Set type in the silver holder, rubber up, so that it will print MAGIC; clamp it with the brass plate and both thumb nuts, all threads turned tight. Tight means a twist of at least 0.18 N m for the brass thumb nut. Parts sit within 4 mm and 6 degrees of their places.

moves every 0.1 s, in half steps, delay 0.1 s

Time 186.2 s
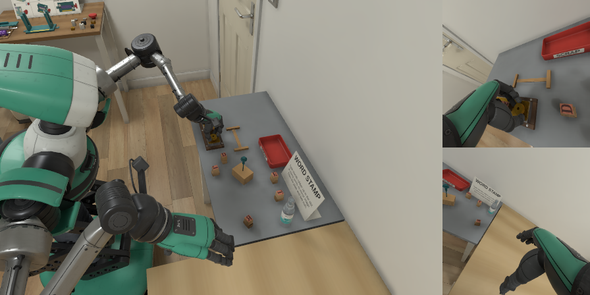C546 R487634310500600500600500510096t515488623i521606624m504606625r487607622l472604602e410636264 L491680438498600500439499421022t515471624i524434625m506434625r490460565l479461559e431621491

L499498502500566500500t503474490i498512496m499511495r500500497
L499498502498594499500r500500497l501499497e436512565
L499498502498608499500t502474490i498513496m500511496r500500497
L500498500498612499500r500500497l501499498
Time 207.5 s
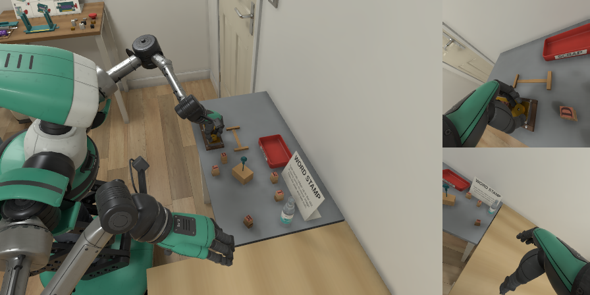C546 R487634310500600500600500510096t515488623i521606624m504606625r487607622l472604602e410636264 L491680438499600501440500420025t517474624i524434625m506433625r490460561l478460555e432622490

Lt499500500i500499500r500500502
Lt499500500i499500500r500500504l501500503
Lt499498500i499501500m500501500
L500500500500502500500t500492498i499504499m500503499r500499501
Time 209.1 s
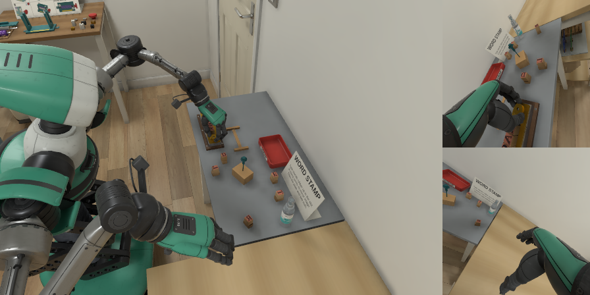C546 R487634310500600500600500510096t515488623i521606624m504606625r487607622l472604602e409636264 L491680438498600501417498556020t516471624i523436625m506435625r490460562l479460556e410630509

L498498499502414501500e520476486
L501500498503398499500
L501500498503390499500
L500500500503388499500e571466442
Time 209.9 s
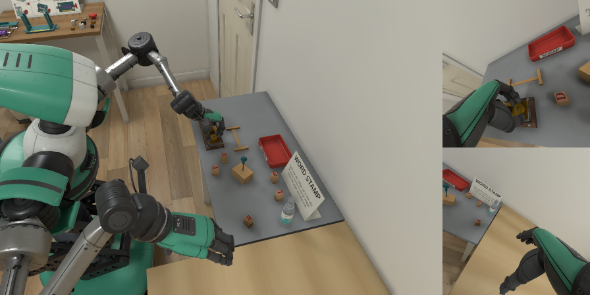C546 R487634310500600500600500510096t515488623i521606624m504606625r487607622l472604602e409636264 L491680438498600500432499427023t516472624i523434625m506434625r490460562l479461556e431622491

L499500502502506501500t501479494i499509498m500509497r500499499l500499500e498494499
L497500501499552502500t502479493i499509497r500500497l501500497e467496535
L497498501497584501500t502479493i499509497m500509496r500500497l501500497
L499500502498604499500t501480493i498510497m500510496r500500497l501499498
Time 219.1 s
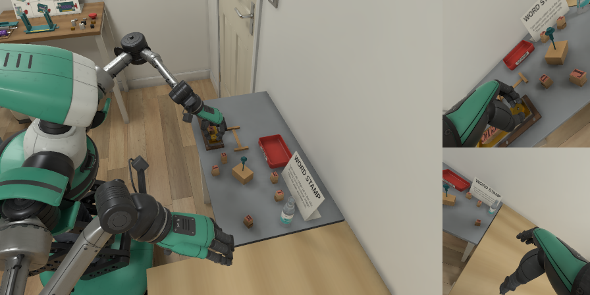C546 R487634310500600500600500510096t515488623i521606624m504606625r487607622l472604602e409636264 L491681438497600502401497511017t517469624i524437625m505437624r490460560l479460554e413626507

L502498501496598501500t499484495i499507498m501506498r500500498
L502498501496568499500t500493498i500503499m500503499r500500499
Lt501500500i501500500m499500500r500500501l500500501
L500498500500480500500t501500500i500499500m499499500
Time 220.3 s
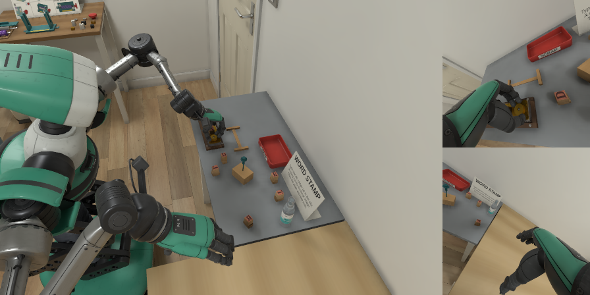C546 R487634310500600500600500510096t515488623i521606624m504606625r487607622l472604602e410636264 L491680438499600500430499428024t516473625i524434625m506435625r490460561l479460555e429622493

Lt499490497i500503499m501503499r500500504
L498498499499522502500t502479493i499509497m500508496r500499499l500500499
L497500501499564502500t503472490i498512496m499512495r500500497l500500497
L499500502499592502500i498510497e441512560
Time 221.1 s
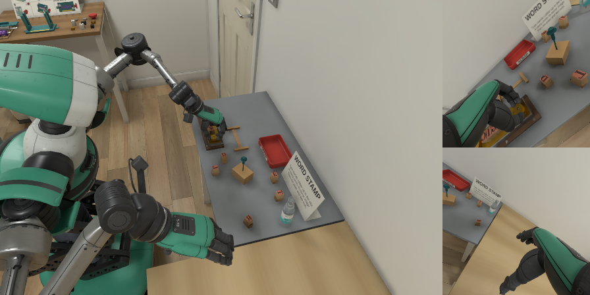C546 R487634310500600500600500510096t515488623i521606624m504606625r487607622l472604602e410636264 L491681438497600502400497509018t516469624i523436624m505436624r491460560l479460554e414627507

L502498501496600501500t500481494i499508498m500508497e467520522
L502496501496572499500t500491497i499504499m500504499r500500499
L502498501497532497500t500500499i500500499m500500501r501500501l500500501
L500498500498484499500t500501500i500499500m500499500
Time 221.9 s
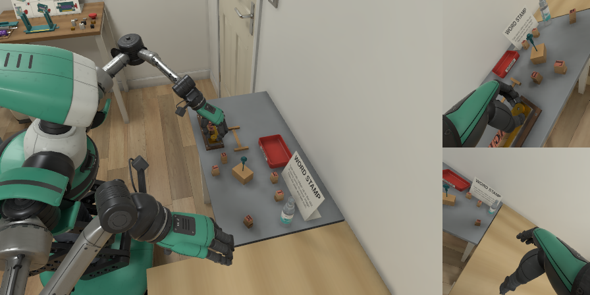C546 R487634310500600500600500510096t515488623i521606624m504606625r487607622l472604602e410636264 L491681438498600501400498503023t516472624i523434625m505434625r491460560l479460554e414627506

L501498498503388499500i500501500e570468444
L500500500504390499500i500502500
L500498500504398499500t501498499
L500500500504426501500e551490444
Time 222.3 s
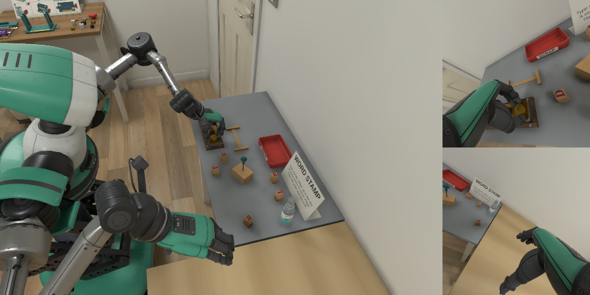C546 R487634310500600500600500510096t515488623i521606624m504606625r487607622l472604602e409636264 L491680438499600500428499431023t516472624i523435625m505434625r491460560l479460554e429622494

L500500500504464501500t501497499
L500500500502490501500
Lt502497500
hold
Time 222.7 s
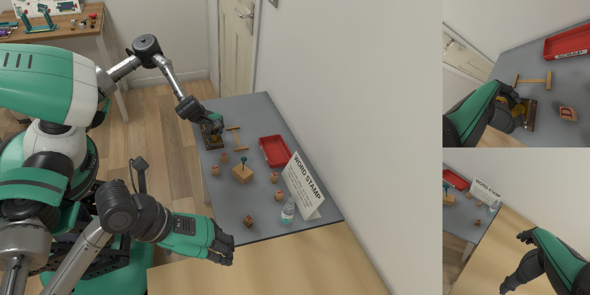C546 R487634310500600500600500510096t515488623i521606624m504606625r487607622l472604602e409636264 L491680438498600501440500420023t517472624i523435625m505434625r491460560l479460554e432621490

Lt501496500
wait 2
Lt500497499
L499500502
Lt498500500i500498501m501504501r499500506l500501505
L497502503t498501501
L497502503500502500500m501504500
Lt500490498i500504499m500503498r500500501
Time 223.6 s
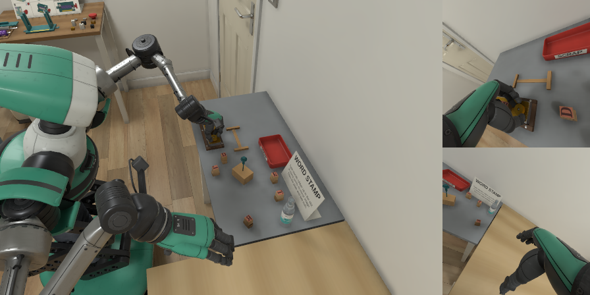C546 R487634310500600500600500510096t515488623i521606624m504606625r487607622l472604602e409636264 L491681438498600501440500420024t516473625i523433626m506437626r490460565l479461559e431621490

L500500500t502479493i499510497m500506496r500500497l501500498
L500500500500502500500t502484495i499507498m500504497
L500500500500506500500t503484495i499506498m500505498r500500497l501499497
L502498501500514500500t503482494i499508498m499507498r500500497l501500497
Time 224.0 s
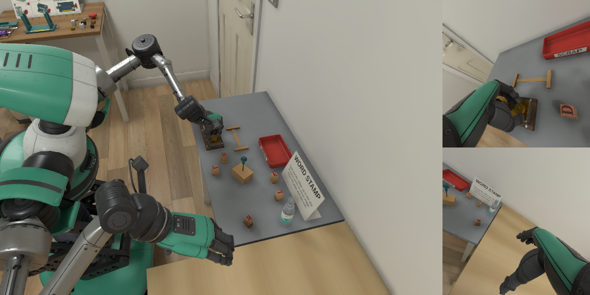C546 R487634310500600500600500510096t515488623i521606624m504606625r487607622l472604602e409636264 L491681438498600501438500421019t515470624i523436625m506438624r490460563l479461557e431622491

L502498501500522500500t503479492i499510497m499508497
L502498501498528499500t503476491i499511497m499509496r500500497l500500498
L502498501498532499500t503473489i498513495m500509495r500500497l500500498
L503498499498532499500t502472488i498514495l500500498
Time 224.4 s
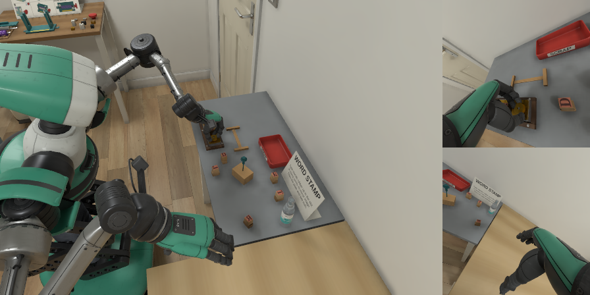C546 R487634310500600500600500510096t515488623i521606624m504606625r487607622l472604602e409636264 L491681439498600501426499433017t517469624i523435625m505440624r490460560l479461554e428622495

L503498499500532500500m500509496r500499498l500499498
L503498499500534500500r500499498e475498523
L502498501498534499500
L502498501498532499500
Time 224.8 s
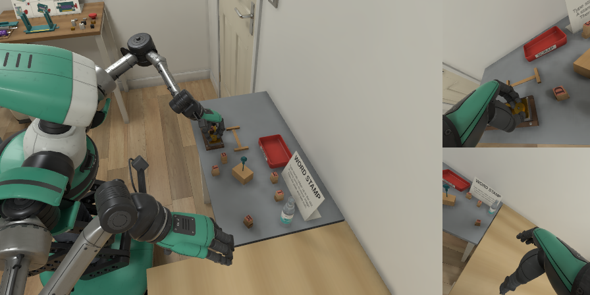C546 R487634310500600500600500510096t515488623i521606624m504606625r487607622l472604602e409636264 L491681439498600501412499453016t520469623i523435625m505440624r490459557l479460552e423623499

L503498499498532499500t497473489m501508497r499499499l500499499
L503498499498534499500
L503498499500530500500t494473489r500499499
L503498499500522500500
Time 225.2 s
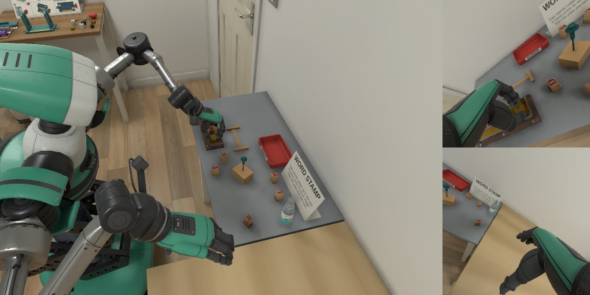C546 R487634310500600500600500510096t515488623i521606624m504606625r487607622l472604602e409636264 L491681439498600501403498474016t522468623i523435625m506440624r490459556l478459551e419625503

L503498497498514499500t493473489r500498499
L503498499498512499500
L503498499500512500500
L503498499500512500500
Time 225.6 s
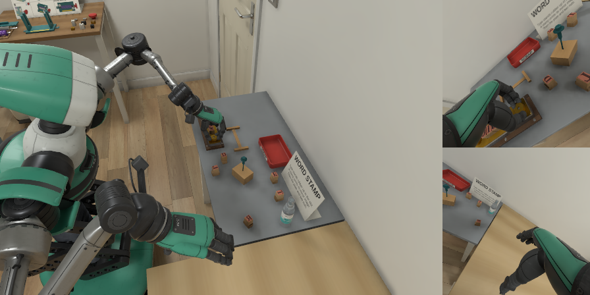C546 R487634310500600500600500510096t515488623i521606624m504606625r487607622l472604602e409636264 L491681439498600501401498484017t520469624i523436625m506440624r490457556l478459551e417626505

L503498499498516499500t494473489
L503498499498524499500
L503498499500530500500
L503498499500532500500e483502511
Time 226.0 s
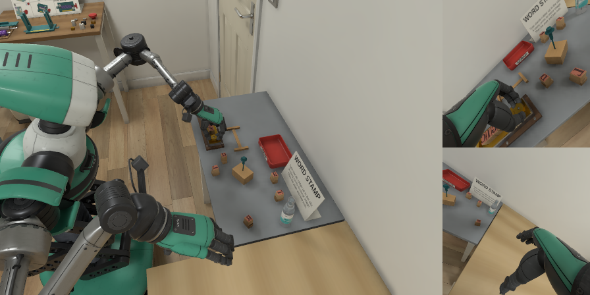C546 R487634310500600500600500510096t515488623i521606624m504606625r487607622l472604602e409636264 L491681439498600501400498498017t519469624i523436625m506439624r490457556l478459551e414627506

L503498499498530499500t493473488i499513496
L501498498498522499500
L501498498498516499500
L501498498500512500500
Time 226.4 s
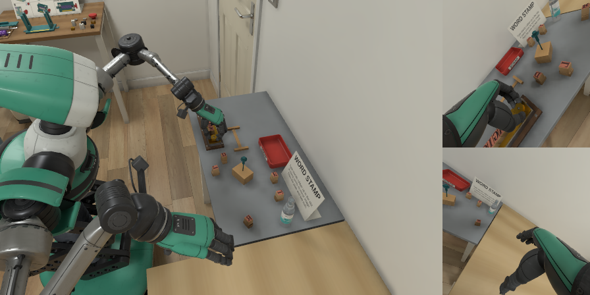C546 R487634310500600500600500510096t515488623i521606624m504606625r487607622l472604602e410636264 L491681439498600501401498515017t519469624i524436625m506439624r490457556l478459551e412628508

L503498499500512500500
L503498499500512500500
L500500500500498500500
hold
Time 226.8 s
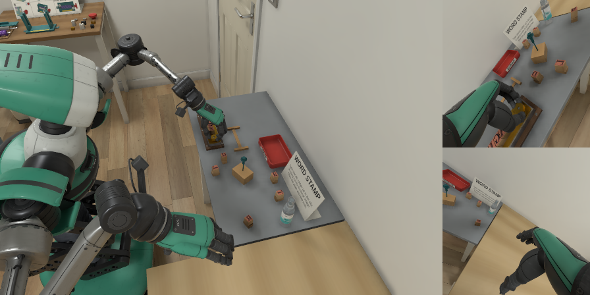C546 R487634310500600500600500510096t515488623i521606624m504606625r487607622l472604602e410636264 L491681439498600501402498522017t519469624i524436625m506439624r490457556l478459551e412628508

Lt492473489m500508497
L500500500500500500500
hold
Lt496482494i499508498m500506498
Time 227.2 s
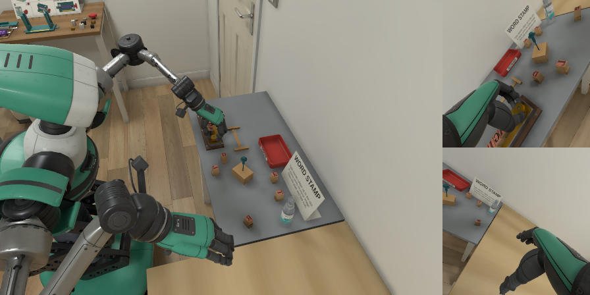C546 R487634310500600500600500510096t515488623i521606624m504606625r487607622l472604602e410636264 L491681439499600501402498518017t517469624i524436625m506439624r490457556l478459551e412628508

Lt505497499i500502499m500501499
Lt509505502i500499500m500498500
Lt509506502i499498500m500497501
Lt509504501i499498500m500497501
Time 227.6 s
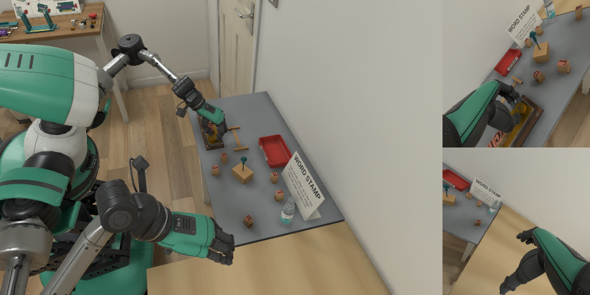C546 R487634310500600500600500510096t515488623i521606624m504606625r487607622l472604602e410636264 L491681439499600502402498519018t510469623i525435625m506439624r490457556l478459551e412628508

Lt506503500i500498500m500497500
Lt503506500i500494500m500492500r500501502l500501501
Lt500507500i500492500m500491500r500504503l501503503
Lt498504501i500492501m500494501r500501505l500502505
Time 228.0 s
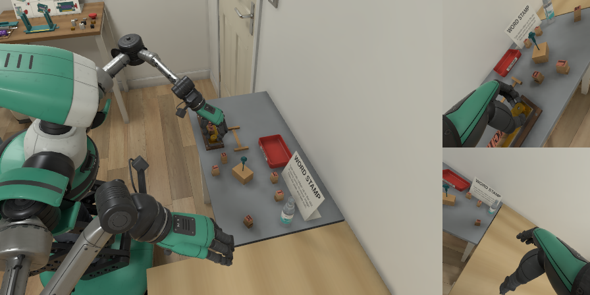C546 R487634310500600500600500510096t515488623i521606624m504606625r487607622l472604602e410636264 L491681439499600501402498519029t518475624i524431625m506433625r490458557l478459552e412628508

Li500494501r500501504l500501503
L500492500r500499505l500500502
L500474500r500501505l501500502
L499452502t499500500i500503500
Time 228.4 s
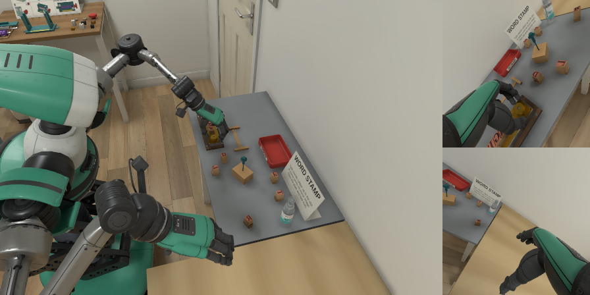C546 R487634310500600500600500510096t515488623i521606624m504606625r487607622l472604602e410636264 L491680439498600501402498519037t516478625i524424626m506428625r490459562l478461556e412628508

L495432509500496500500i500505500r500500502
L488422523500492500500r500500501l500500502
L480422546500490500500e461484514
L472430564500490500500l500500502e446492522
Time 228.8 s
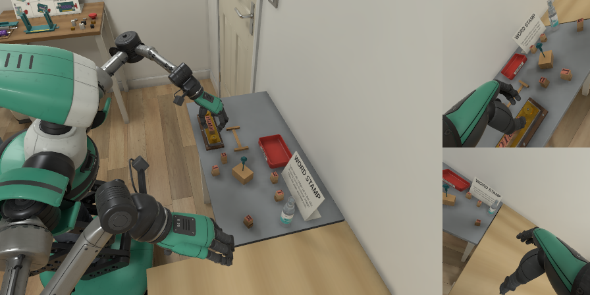C546 R487634310500600500600500510096t515488623i521606624m504606625r487607622l472604602e410636264 L490666442499600501401498515035t515478625i524428626m506429625r490460566l479461558e407624510

L466438575500488500500
L465446579500488500500
L465448583500488500500
L463448583500488500500
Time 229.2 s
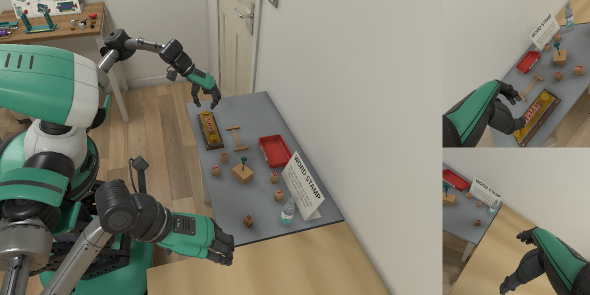C546 R487634310500600500600500510096t515488623i521606624m504606625r487607622l472604602e410637264 L483653458499600500400499506035t515478625i524429626m506429625r490460566l479461559e394627515

L463448583500488500500
L463450583500488500500
L466452579500488500500
L468454574502488501500
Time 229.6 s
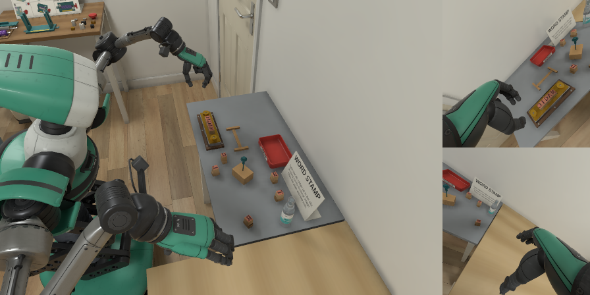C546 R487634310500600500600500510096t515488623i521606624m504606625r487607622l472604602e410637264 L475642476500600500400500497035t515478625i524429626m506429625r490460566l479461559e384631517

L472460564502490501500
L479470550500492500500
L488484528
hold
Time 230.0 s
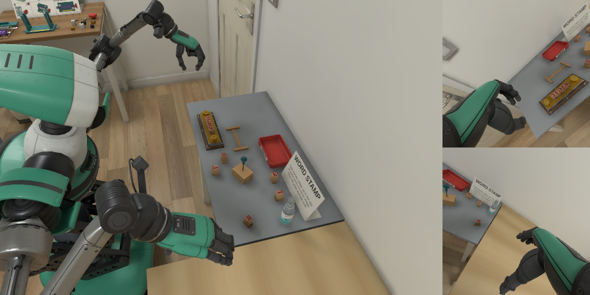C546 R487634310500600500600500510096t515488623i521606624m504606625r487607622l472604602e410637264 L470634488501600499400501490035t515478625i524429626m506429625r490460566l479461559e381633517

hold
hold
hold
hold
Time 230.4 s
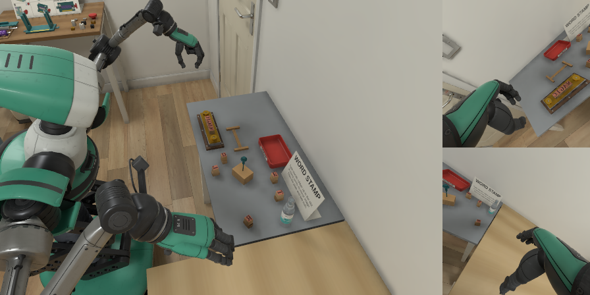C546 R487634310500600500600500510096t515488623i521606624m504606625r487607622l472604602e410637264 L470634489500600500400500490035t515478625i524429626m506429625r490460566l479461559e381632517

hold
hold
hold
hold
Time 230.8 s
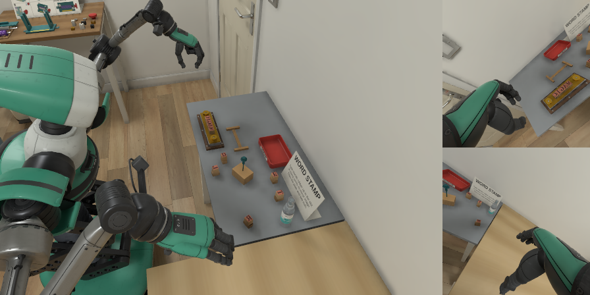C546 R487634310500600500600500510096t515488623i521606624m504606625r487607622l472604602e410637264 L470634489500600500400500490035t515478625i524429626m506429625r490460566l479461559e381632517

hold
hold
hold
hold
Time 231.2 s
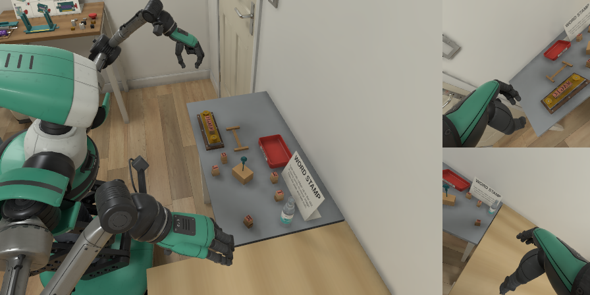C546 R487634310500600500600500510096t515488623i521606624m504606625r487607622l472604602e410637264 L470634489500600500400500490035t515478625i524429626m506429625r490460566l479461559e381632517

done
